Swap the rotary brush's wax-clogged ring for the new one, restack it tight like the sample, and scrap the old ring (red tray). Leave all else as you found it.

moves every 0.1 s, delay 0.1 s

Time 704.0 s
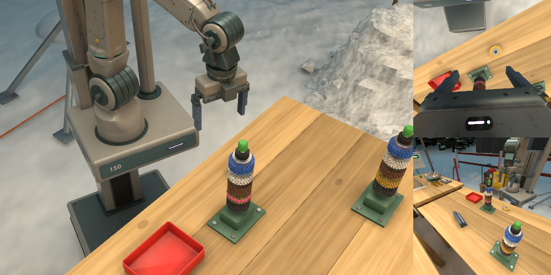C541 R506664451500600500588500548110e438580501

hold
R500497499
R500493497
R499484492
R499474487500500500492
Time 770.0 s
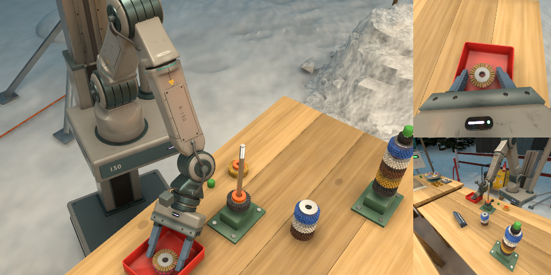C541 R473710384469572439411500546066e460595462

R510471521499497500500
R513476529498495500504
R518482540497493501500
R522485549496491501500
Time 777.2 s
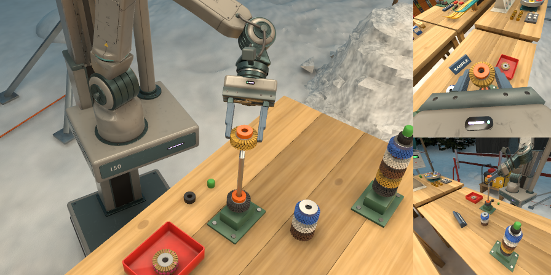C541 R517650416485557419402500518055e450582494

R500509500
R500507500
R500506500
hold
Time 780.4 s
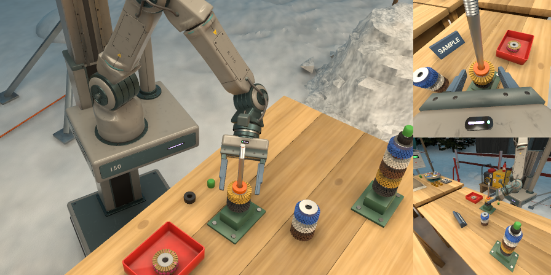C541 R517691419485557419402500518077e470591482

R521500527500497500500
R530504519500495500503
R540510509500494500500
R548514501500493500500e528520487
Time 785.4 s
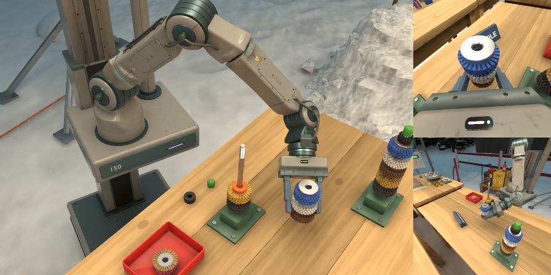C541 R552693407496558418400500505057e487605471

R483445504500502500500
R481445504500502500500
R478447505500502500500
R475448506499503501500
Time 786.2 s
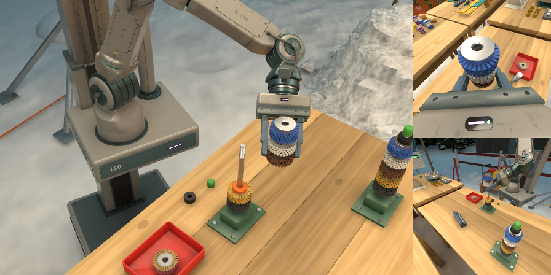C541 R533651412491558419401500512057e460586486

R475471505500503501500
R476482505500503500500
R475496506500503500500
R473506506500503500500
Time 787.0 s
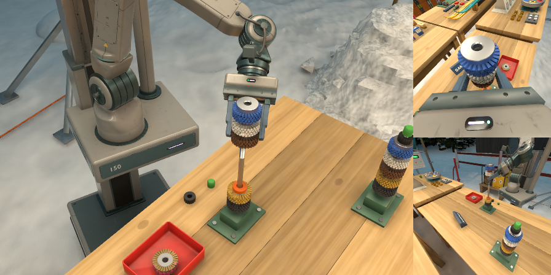C541 R517648416486558420402500518057e449582494

R500510500
R500509500
R500507501
R500506500
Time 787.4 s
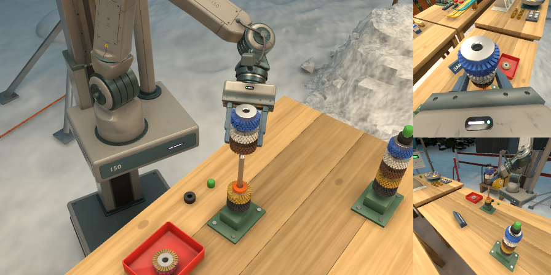C541 R517652416486558420402500518057e450583493

hold
hold
hold
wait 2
R500503500
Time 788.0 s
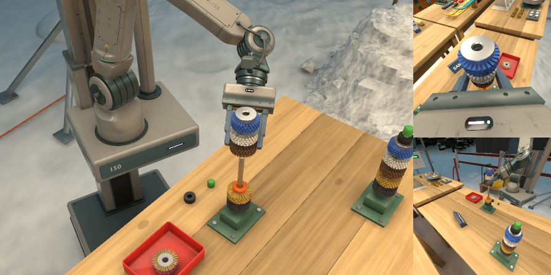C541 R517653416486558420402500518057e450583493

R500508501
R500516501
R499521500
R499525500
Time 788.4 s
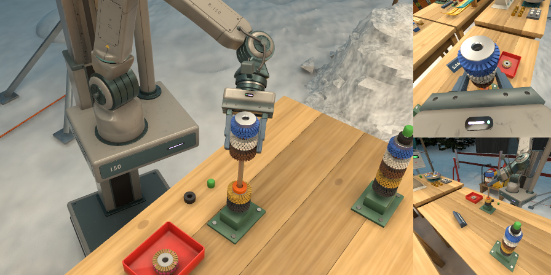C541 R517659416486558420402500518057e452583491

R500525500
R500526501
R500525500
R499526500
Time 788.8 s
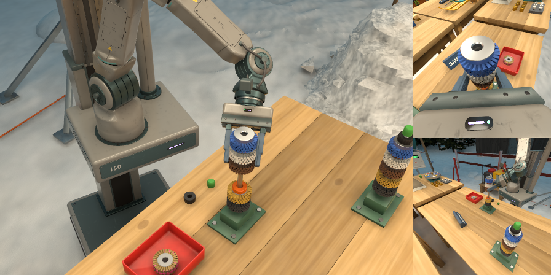C541 R517669416486558420402500517057e457585488

R500526500
R500526500
R500525500
R499519500
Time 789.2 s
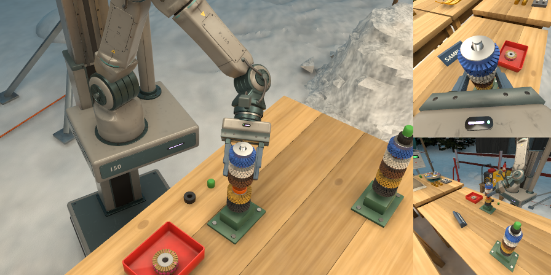C541 R517680416486558420402500518057e462588484

R499512501
R500505501
R500502500500501500515
hold
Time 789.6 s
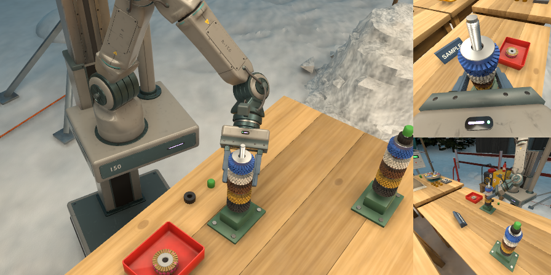C541 R517683416485558420402500518069e464589482

R500501500500500500500
R500500500
hold
hold
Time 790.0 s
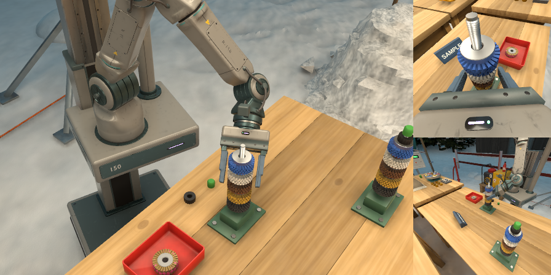C541 R517683416485558420402500518072e464589482

R501499506
R502498514500500500503
R502497524
R500498530502501499500
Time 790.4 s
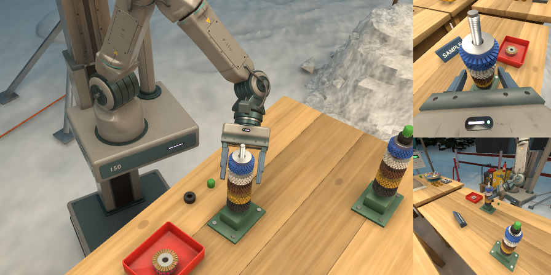C541 R517683421485558420402500518075e464588484

R491504528507502498500
R481511523513504496496
R466522517522507494500
R456530515529509491496
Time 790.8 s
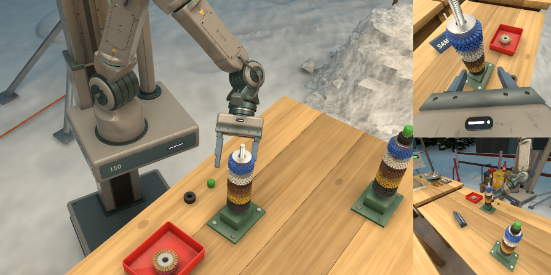C541 R508689432485575435403502525068e457585488

R452535511534510489500
R455536508536510488496
R463535502536510488500
R470531498533510489496
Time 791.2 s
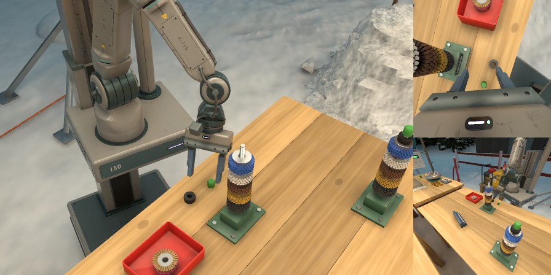C541 R492701435492596474408503538064e447583487

R480522496525507492500
R489514498517504494496
R495506500509502497500
hold
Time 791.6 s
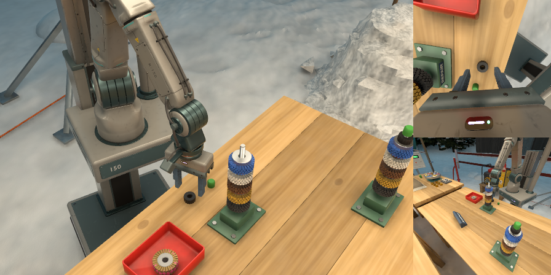C541 R486708433500600500411501545056e445585477

R500500500
hold
hold
hold
hold
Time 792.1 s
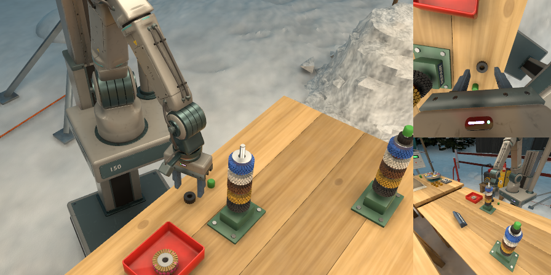C541 R486708433500600500411500546056e445585477

R500504500
R500509500500500500492
R500516500
R500520500500500500496
R500518500
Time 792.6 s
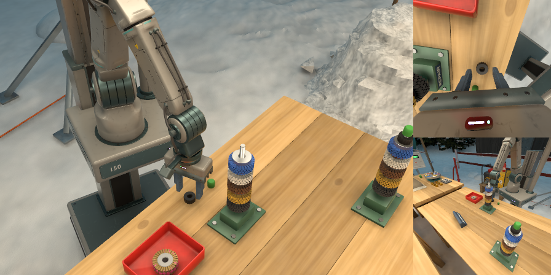C541 R487714434500600500411500546043e447587473

R500512500
R500506500
hold
R500501500
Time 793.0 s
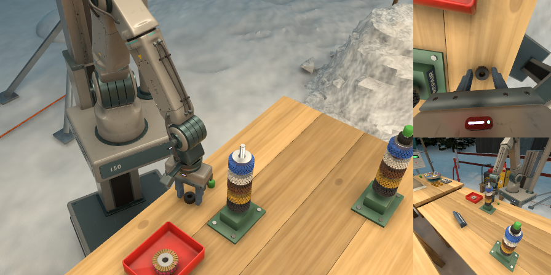C541 R487717433500600500411500546043e448588470

R500500500500500500460
R500500500500500500460
R500500500500500500469
hold
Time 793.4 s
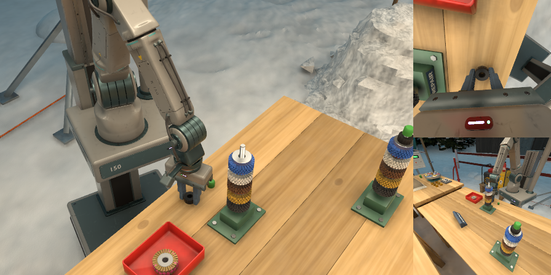C541 R487717434500600500411500546030e448588470

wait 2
R500494500
R500487500
R500478501500498500500
R500471502500496500500
R501460504500491500500
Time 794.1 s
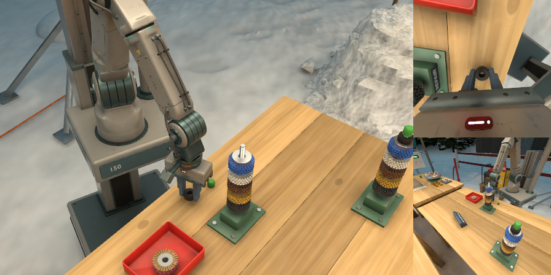C541 R487711434500600500410500544030e445585476

R502451506500486500500
R504444506500481500500
R507441505500478500500
R513440499500475500500
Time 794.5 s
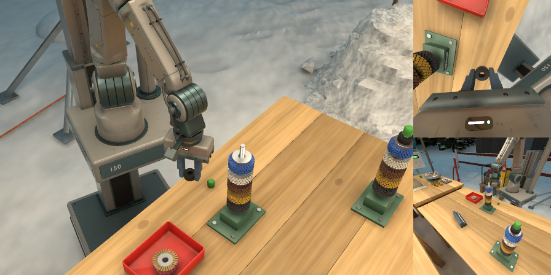C541 R488691436500600500403500524030e440581492

R520442494500473500500
R525444488501471500500
R528446486500470500500
R529451483500471500500
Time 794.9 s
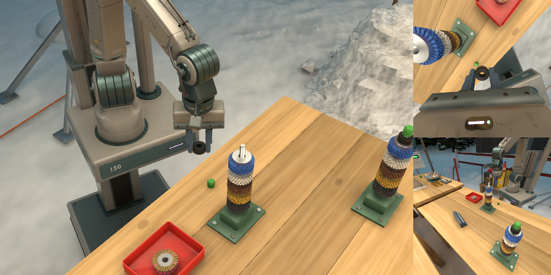C541 R497665432500600500402500481030e439581494

R531459481500473500500
R533470475500475500500
R535479472500477500500
R530489475500482500500
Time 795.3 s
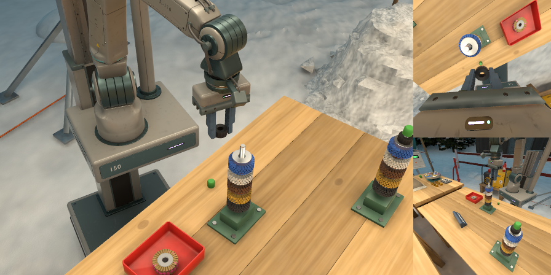C541 R508652425500600500413500451030e445584482

R523496482500487500500
R513503490500492500500
R507507495
R502507498
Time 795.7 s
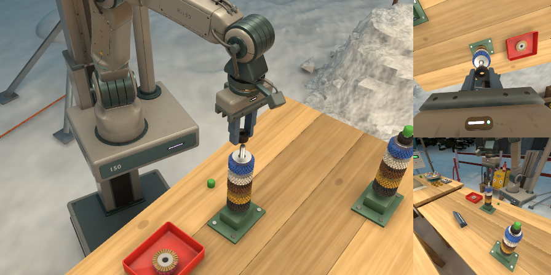C541 R517651418500600500422500437030e449587474

hold
hold
hold
hold
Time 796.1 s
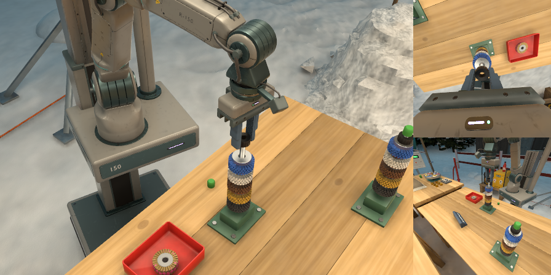C541 R517652418500600500422500437030e449587474

R500503499
R501507499
R501510499
R500512499
R500514500
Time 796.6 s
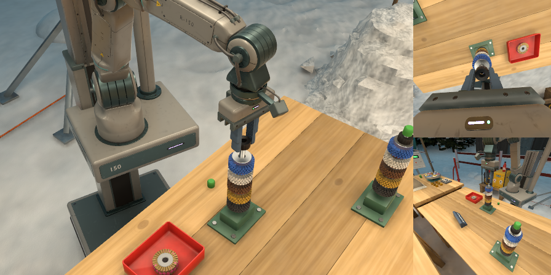C541 R517655418500600500422500437030e449587473

R500517499
R500512499
R500508499500504499500
R500504499499524500500
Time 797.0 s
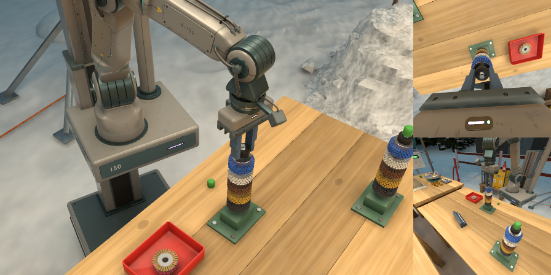C541 R517660418500600500422500437030e449588472

R500504499500547500500
R500504499500561500500
R500504499500565500500
R500504499500565500500
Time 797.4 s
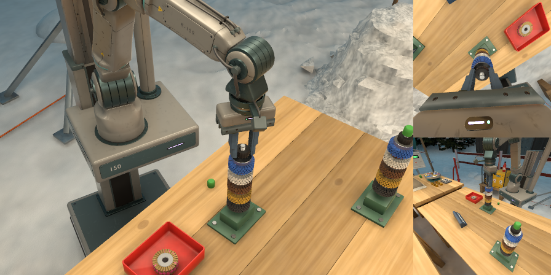C541 R517660418500600500400500496030e451587474

R500504499500565501500
R500504499500565501500
R500504499500565500500
R500504499500565500500
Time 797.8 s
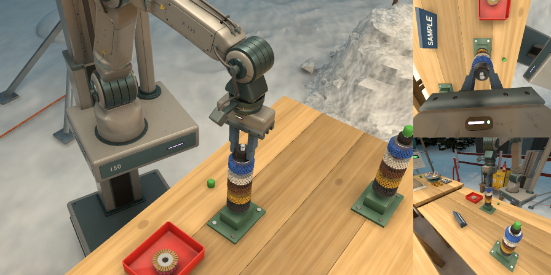C541 R517660418500600500434500575030e452587477

R500504499501565501500
R500504499501565501500
R500504499501565500500
R500504499501565500500
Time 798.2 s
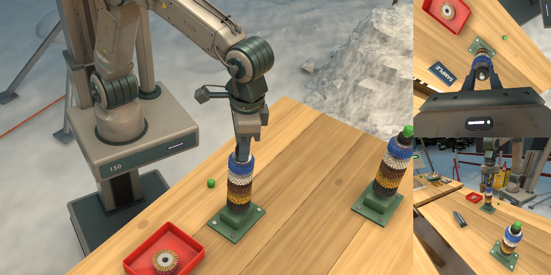C541 R517660418500600499528500596030e454587478

R500504499501565500500
R500504499501564500500
R500504499501564500500
R500504499501565500500
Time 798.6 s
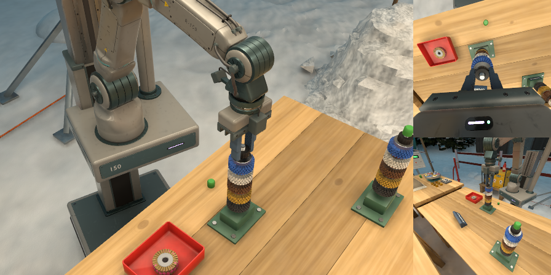C541 R517660418500600499592500539030e456587480

R500504499501565500500
R500504499501565500500
R500504499501565500500
R500504499501565500500
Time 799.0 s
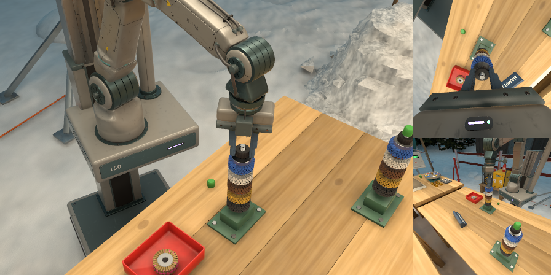C541 R517660418500600499593500463030e458587481

R500504499501565500500
R500504499501565500500
R500504499501565500500
R500504499501565500500
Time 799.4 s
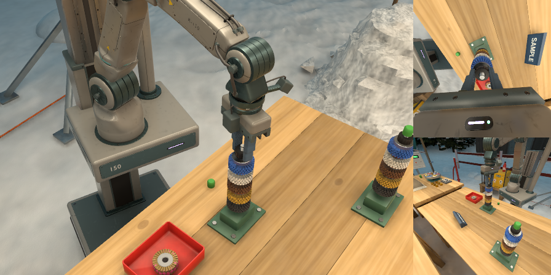C541 R517660418500600500530500405030e459587483

R500504499501563500500
R500504499501550500500
R500504499501535500500
R500504499501519500500
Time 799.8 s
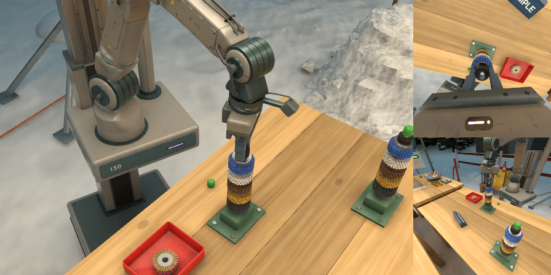C541 R517660418500600499455499410030e461587484

hold
hold
hold
R500500499500500500500
hold
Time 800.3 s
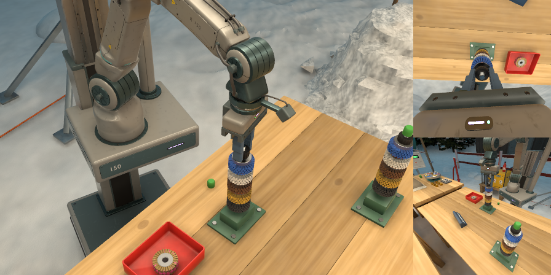C541 R517660418500600499446499416030e461587484

hold
hold
R500500500
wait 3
R500500500500500500510
hold
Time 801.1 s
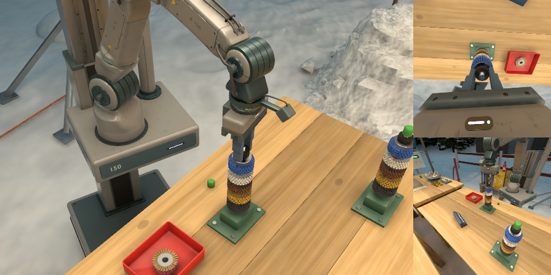C541 R517660418500600499446499416040e461587485

hold
hold
R500500500500495500500
R500502500501474500500
R500503499501453499500
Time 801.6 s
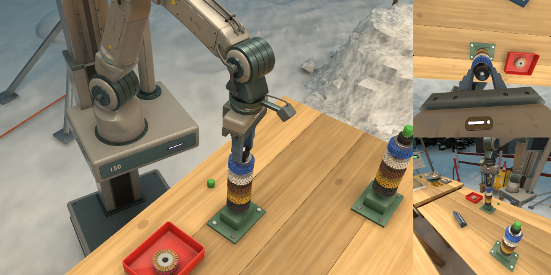C541 R517660418500600500458500409040e461587484

R500503499500441499500
R499500500499439499500
R499499501499438500500
R500499500500438500500
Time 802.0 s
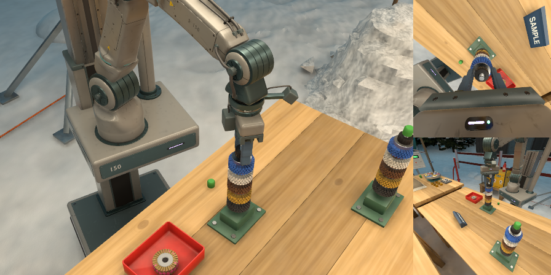C541 R517661418500600499538499408040e459587483

R500500500500438500500
R500500500500438500500
R500499500500438500500
R500499500500438500500
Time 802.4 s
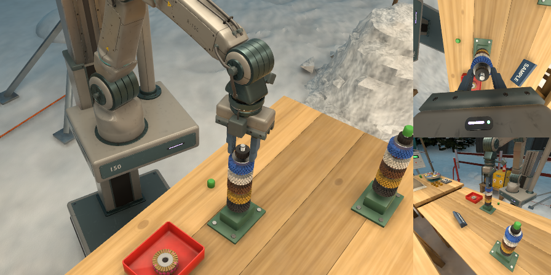C541 R517661418500600500595500469040e457587481

R500500500500438500500
R499499500500438500500
R500499500500439500500
R500500500500439499500
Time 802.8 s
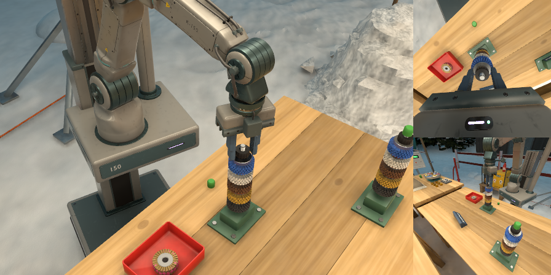C541 R517661418500600500580500561040e456587479

R500500500500438499500
R500499500500438500500
R500499500500438500500
R500500500500438500500
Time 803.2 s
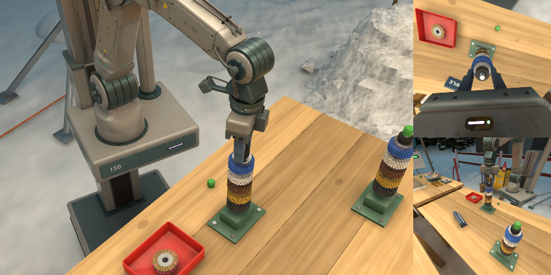C541 R517660418500600500506500600040e454587478

R499500499500438499500
R500499500500438499500
R500499500499439499500
R500499500499439500500
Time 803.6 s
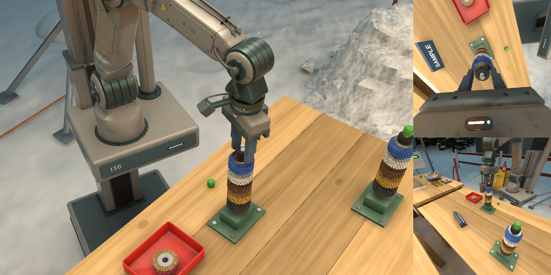C541 R517660418500600500436500577040e452587476

R500499500499438500500
R500500500500438500500
R499500500500438500500
R499500500500443500500
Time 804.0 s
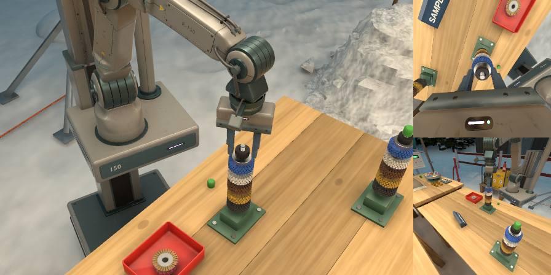C541 R517660418500600500400500491040e451587474

R500499500500460500500
R500500500500478500460
R500500500500491500500
hold
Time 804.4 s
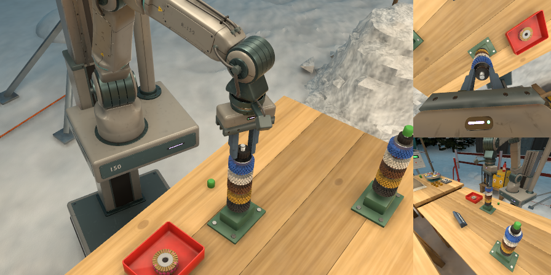C541 R517660418500600500407500463031e450587473

hold
R500500500500506500500
R500500500500528500500
R500500500500550500500
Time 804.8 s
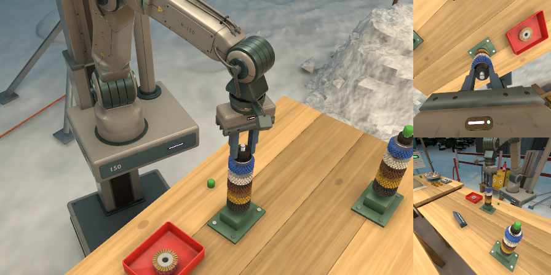C541 R517660418500600500403500476031e450587474

R500500500500561500500
R500500500500563500500
R500500500500564500500
R500500500500564500500
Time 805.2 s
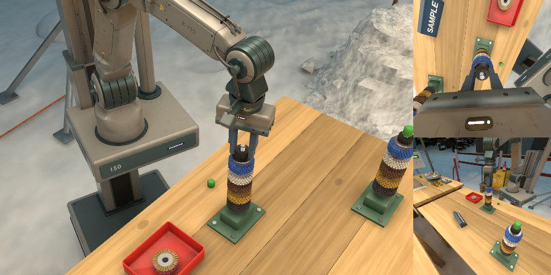C541 R517660418500600500419500558031e452587476

R500500500500564500500
R500500500500564500500
R500500500501564500500
R500500500501564500500
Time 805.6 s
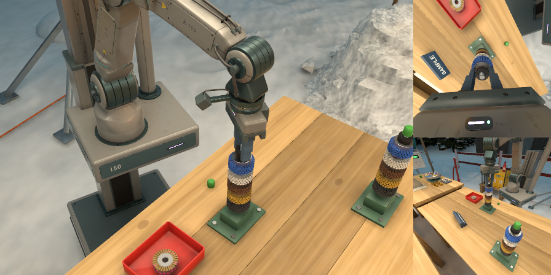C541 R517660418500600500494500600031e453587478

R500500499500564500500
R500500499501564500500
R500500499501564500500
R500500499501565500500
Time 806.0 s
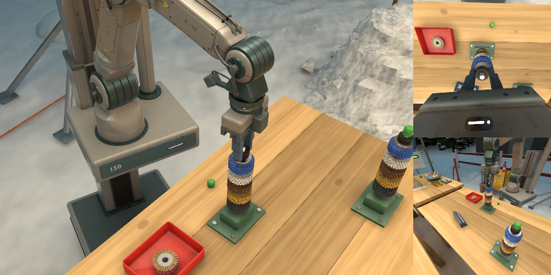C541 R517660418500600500574500568031e455587479

R500500499501565500500
R500500499501564500500
R500500499500564500500
R500500499500564500500
